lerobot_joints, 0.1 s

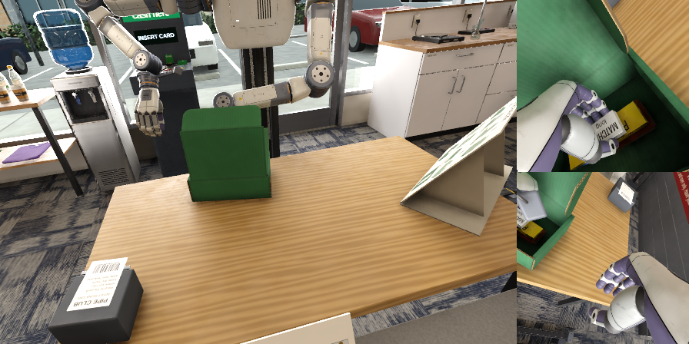R joints 66 93 -113 136 16 -44 77, 324 -349 175, -9 0 -100, 100 0 -9, 29, tips 15 25 124, 21 69 125, 4 69 126, -12 69 121, -27 71 109. L joints 36 -1 -86 80 0 -80 86, 436 -129 52, 0 0 -100, -100 1 0, 34, tips 15 -20 125, 21 -69 126, 4 -68 125, -12 -67 122, -28 -65 110. Torso joints 865. Base. Camera 1212 26 528, -85 -4 -53, -1 100 -7
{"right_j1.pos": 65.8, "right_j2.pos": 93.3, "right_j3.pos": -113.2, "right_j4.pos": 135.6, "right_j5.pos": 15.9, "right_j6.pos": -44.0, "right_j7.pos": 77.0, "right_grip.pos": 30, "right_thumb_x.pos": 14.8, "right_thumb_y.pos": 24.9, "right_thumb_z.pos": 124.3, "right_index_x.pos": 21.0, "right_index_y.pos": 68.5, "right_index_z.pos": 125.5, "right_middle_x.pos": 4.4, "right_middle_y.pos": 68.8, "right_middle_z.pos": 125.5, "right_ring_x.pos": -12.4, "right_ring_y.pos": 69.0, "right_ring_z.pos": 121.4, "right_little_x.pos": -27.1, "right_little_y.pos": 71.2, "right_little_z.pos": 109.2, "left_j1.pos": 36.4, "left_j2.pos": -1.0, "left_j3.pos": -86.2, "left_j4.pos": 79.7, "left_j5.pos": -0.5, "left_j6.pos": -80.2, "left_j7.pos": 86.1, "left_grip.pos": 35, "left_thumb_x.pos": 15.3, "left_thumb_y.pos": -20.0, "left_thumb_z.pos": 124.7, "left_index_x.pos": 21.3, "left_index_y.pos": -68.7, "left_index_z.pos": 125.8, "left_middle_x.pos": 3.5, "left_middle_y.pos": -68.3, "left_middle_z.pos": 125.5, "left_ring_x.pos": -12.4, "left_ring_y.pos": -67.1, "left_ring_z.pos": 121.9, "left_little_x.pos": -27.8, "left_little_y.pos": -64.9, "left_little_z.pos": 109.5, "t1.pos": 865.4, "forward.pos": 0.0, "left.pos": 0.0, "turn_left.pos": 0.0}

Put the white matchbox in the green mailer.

{"right_j1.pos": 65.8, "right_j2.pos": 93.3, "right_j3.pos": -113.2, "right_j4.pos": 135.6, "right_j5.pos": 15.9, "right_j6.pos": -44.0, "right_j7.pos": 77.0, "right_grip.pos": 30, "right_thumb_x.pos": 14.8, "right_thumb_y.pos": 24.8, "right_thumb_z.pos": 124.9, "right_index_x.pos": 21.0, "right_index_y.pos": 69.2, "right_index_z.pos": 125.6, "right_middle_x.pos": 4.5, "right_middle_y.pos": 68.8, "right_middle_z.pos": 125.5, "right_ring_x.pos": -12.4, "right_ring_y.pos": 69.6, "right_ring_z.pos": 121.4, "right_little_x.pos": -27.2, "right_little_y.pos": 71.1, "right_little_z.pos": 109.2, "left_j1.pos": 36.1, "left_j2.pos": -1.1, "left_j3.pos": -86.3, "left_j4.pos": 78.8, "left_j5.pos": -0.9, "left_j6.pos": -79.4, "left_j7.pos": 86.4, "left_grip.pos": 20, "left_thumb_x.pos": 14.3, "left_thumb_y.pos": -30.0, "left_thumb_z.pos": 122.7, "left_index_x.pos": 20.3, "left_index_y.pos": -63.7, "left_index_z.pos": 124.8, "left_middle_x.pos": 4.5, "left_middle_y.pos": -66.3, "left_middle_z.pos": 125.5, "left_ring_x.pos": -12.7, "left_ring_y.pos": -64.5, "left_ring_z.pos": 121.1, "left_little_x.pos": -27.7, "left_little_y.pos": -65.2, "left_little_z.pos": 109.5, "t1.pos": 865.3, "forward.pos": 0.1, "left.pos": -0.2, "turn_left.pos": 0.0}
